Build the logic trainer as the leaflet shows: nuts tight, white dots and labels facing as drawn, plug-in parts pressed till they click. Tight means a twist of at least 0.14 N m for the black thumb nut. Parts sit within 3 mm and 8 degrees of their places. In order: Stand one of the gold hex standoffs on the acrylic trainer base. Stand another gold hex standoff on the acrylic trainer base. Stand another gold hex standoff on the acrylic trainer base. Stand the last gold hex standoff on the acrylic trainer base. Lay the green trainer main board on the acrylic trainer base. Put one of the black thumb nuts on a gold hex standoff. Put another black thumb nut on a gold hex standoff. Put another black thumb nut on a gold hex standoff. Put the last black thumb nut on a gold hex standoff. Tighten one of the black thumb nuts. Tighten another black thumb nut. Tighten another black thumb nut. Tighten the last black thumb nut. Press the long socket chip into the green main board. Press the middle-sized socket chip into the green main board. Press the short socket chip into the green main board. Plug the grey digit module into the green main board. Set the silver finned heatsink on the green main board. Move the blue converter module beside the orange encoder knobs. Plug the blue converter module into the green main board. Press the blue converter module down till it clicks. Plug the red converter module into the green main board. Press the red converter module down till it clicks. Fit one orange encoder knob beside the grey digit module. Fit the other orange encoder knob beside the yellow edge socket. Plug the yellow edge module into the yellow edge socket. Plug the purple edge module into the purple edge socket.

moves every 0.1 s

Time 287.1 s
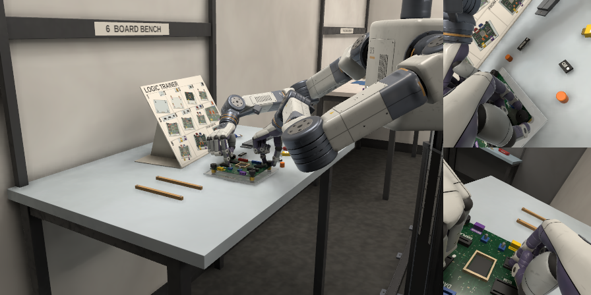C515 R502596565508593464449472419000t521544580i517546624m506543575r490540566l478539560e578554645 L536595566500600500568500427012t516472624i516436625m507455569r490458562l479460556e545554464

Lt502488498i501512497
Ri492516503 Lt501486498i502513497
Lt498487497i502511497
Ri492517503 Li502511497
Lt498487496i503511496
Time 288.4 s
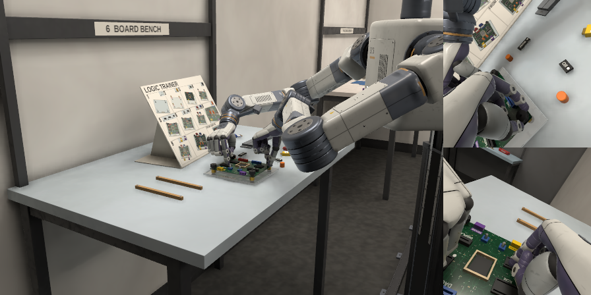C515 R502596565508593464449473419000t521544580i517547624m506543575r490540566l478539560e578554645 L536595565500600500568500427000t505465625i528444625m507455569r490458562l479460556e545554464

Lt495502500i503497500
Lt502505500i498494500
Lt509507500i491493500
Lt514507500i487494500
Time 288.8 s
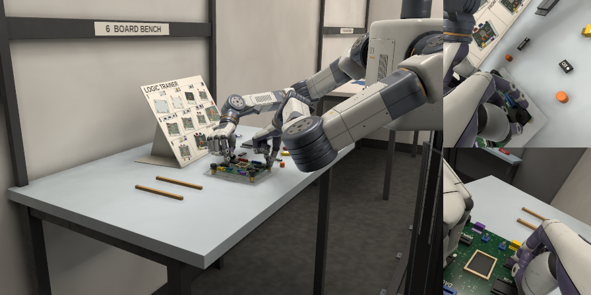C515 R503596565508593464449473419000t521544580i517547624m506543575r490540566l478539560e578554645 L536595566500600500568500427008t505469625i527438625m507455569r490458562l479460556e545554464

Ri492519503 Lt512503500i489497500
Lt507497499i494503499
Ri492520503 Lt503490498i499510498
Lt501486497i501514497
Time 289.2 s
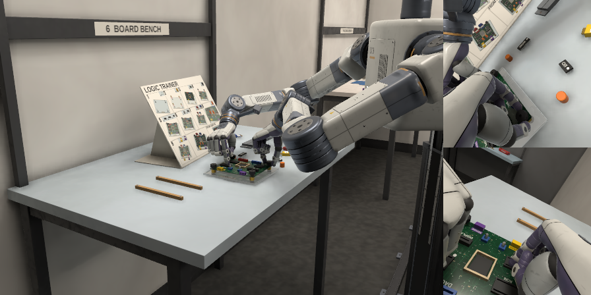C515 R503596565508593464449473419000t521544580i517547624m506543575r490540566l478539560e578554645 L536595565500600500568500427009t516471624i516439624m507455569r490458562l479460556e545554464

Lt498487497i502512497
hold
Lt498487497i503511496
Lt498486497i504512496
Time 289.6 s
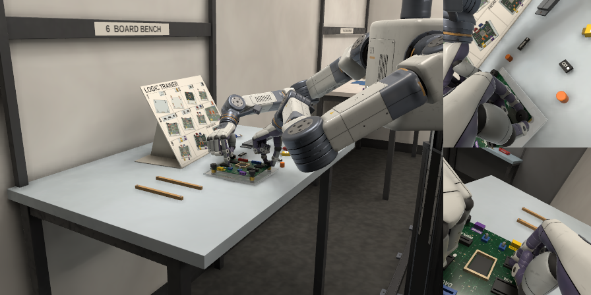C515 R503596565508593464449473419000t521544580i517547624m506543575r490540566l478539560e578554645 L536595565500600500568500427007t514470625i518440625m507455569r490458562l479460556e545554464

Lt497485497
Ri492521503 Li503512496
Lt497484497i502513496
Lt498484497i501513496
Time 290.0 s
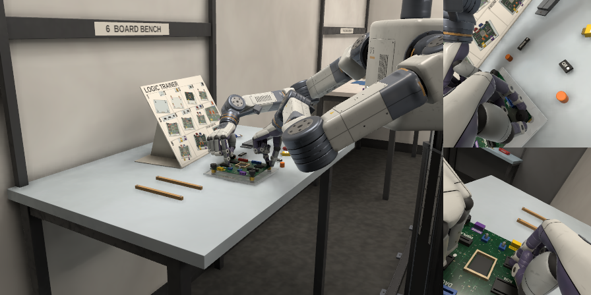C515 R503596565508593464449473419000t521544580i517547624m506543575r490540566l478539560e578554645 L536595565500600500568500427005t510468625i524442625m507455569r490458562l479460556e545554464

Lt499484497i500513496
Lt501488498i499510497
Lt498493499i501504499
Lt493498499i503499500
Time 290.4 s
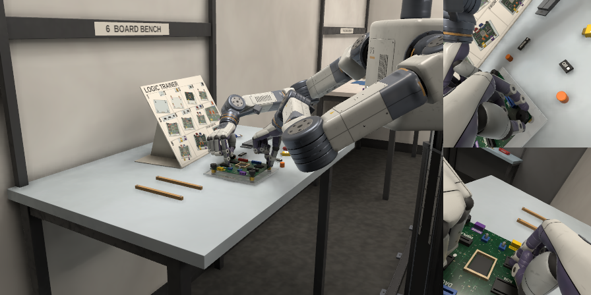C515 R503596565508593464449473419000t521544580i517547624m506543575r490540566l478539560e578554645 L536595565500600500568500427003t507467626i528444625m507455569r490458562l479460556e545554464

Lt493499499i504498500
Lt498503499i500495500
Ri492522503 Lt506506499i494493500
Lt511507500i489493500
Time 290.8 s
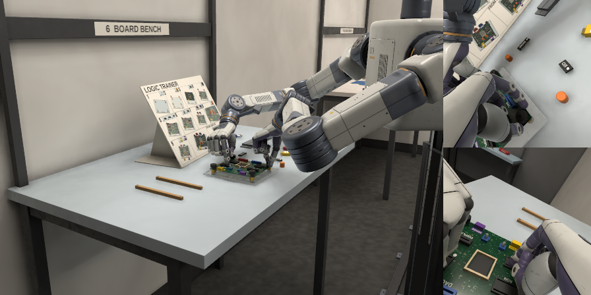C515 R503596565508593464449473419000t521544580i517547624m506543575r490540566l478539560e578554645 L536595566500600500568500427008t506470625i526438625m507455569r490458562l479460556e545554464

Lt511505500i489495500
Lt500499500i500500501m500500501
Lt503500500i497498501m500501505r500502503l500500501
Li497499500l500500502
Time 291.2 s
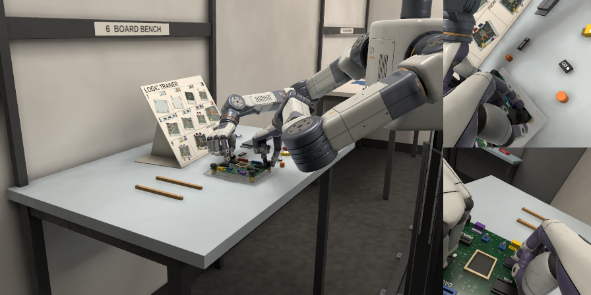C515 R503596565508593464449473419000t521544580i517547624m506543575r490540566l478539560e578554645 L536595566500600500568500427012t512472625i519434626m507456572r490459564l478460557e545554464

Lt504503500i495497500r500502503
L498502500i497498499
L499502499t501493500i499505500l501501502
Lt500493500
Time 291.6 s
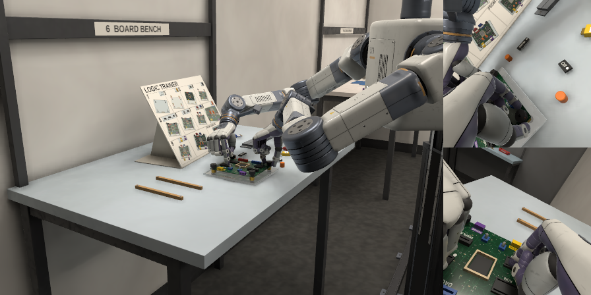C515 R503596565508593464449473419000t521544580i517547624m506543575r490540566l478539560e578554645 L537595565500600500568500427010t515471625i515435626m507456574r490460566l479460559e545554464

Lt500493500
Ri492523503 L498502500t500499499i501507499
Lt500497499i500504499
Lt501485496i502513496m500500499r500499498l500500499
Lt503473490i504524490m500500497r500500497l500500497
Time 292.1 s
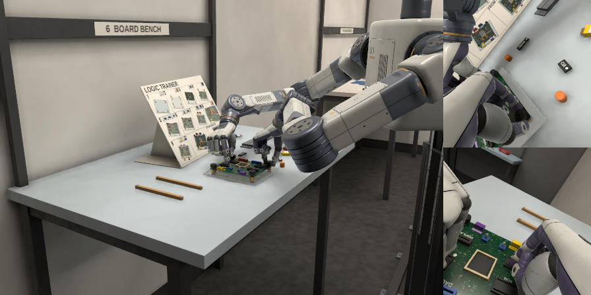C515 R503596565508593464449473419000t521544580i517548624m506543575r490540566l478539560e578554645 L537595565500600500568500427006t515468625i515439626m507456574r490460565l479461559e545555464

R499515498 Lt504465485i506531485
Lm500500497r500500497l501500497
Li506531485m500500497r500500497
Lm500500497r500500497l501499498
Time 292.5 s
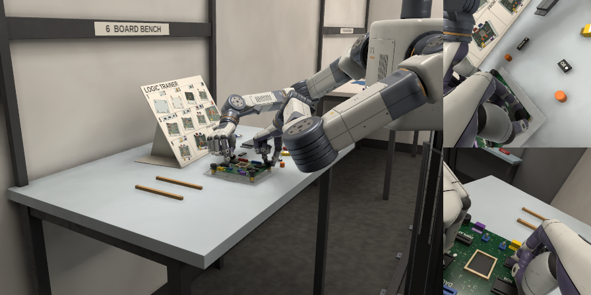C515 R503596565508593464449473419000t521544580i517548624m506543575r490540566l478539560e578554645 L537595565500600500568500427005t514467625i516439625m507456570r490460562l479460556e545555464

Lm500500497r500500497l500500498
hold
Lt505467485m500500497r500499497l500500498
hold
Lm500500497l500499498
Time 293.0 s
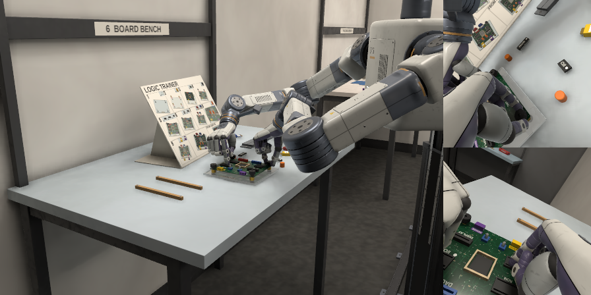C515 R503596565508593464449473419000t521544580i517548624m506543575r490540566l478539560e578554645 L537595565500600500568500427005t515467625i516439625m507456565r490460558l478460553e545555464

Ri492523503
Lm500499498r500499499
hold
Lr500499499l500499499
hold
Ri492524503
Lr499498499
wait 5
